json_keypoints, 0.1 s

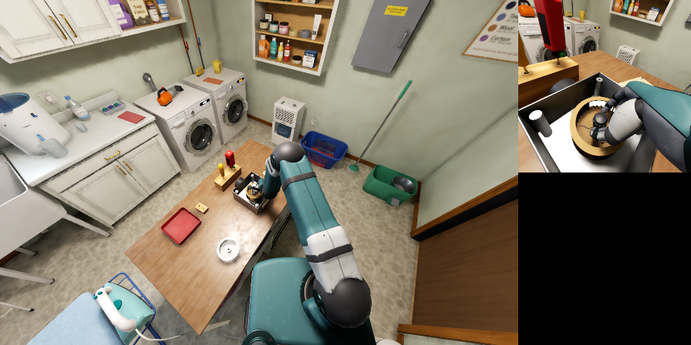R 589 238 74, 4 47 -88, 97 -23 -7, 21, tips 15 22 124, 15 72 125, 7 43 73. Base. Camera 16 178 955, 63 4 -78, 6 -100 0
{"arm": {"points": [584.0, 181.7, 180.4, 569.6, 242.6, 76.0, 608.9, 233.2, 72.9], "thumb": [15.4, 22.0, 123.9], "index": [15.2, 71.5, 125.1], "middle": [6.6, 43.5, 72.8]}, "base": [0.0, 0.0, 0.000]}

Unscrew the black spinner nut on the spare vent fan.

{"arm": {"points": [560.3, 157.7, 160.3, 569.5, 244.1, 75.0, 606.6, 227.3, 71.8], "thumb": [15.5, 22.1, 123.9], "index": [15.2, 70.6, 125.1], "middle": [6.6, 43.4, 74.2]}}
